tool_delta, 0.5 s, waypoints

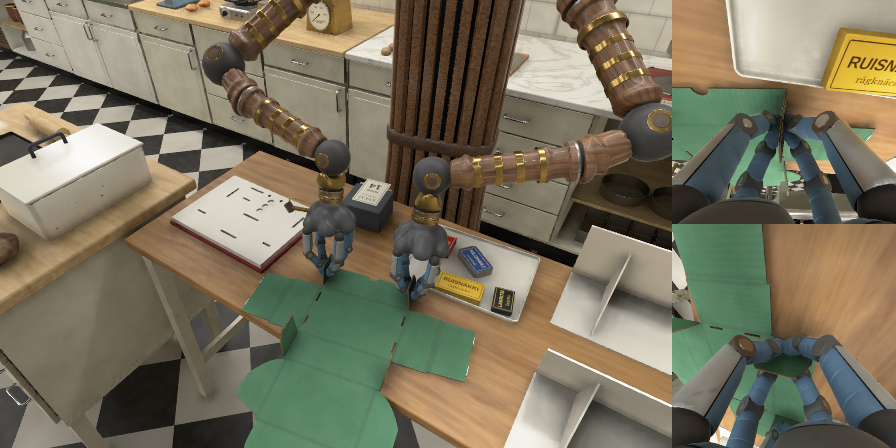R -47 821 803, -8 95 -30, 91 19 38, 3, tips 0 -11 178, 11 -1 177, -1 11 179, -11 1 178. L 154 820 722, -11 95 -28, 91 21 37, 3, tips 0 11 178, 11 -1 178, 1 -12 178, -10 0 178. Base. Camera 863, -2 65 76, 100 3 0

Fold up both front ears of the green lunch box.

R525461502496496486497t500522485i474502481m501468476r531497477 L546479496497497486497t500479486i468503476m498531478r531499475 B500500500
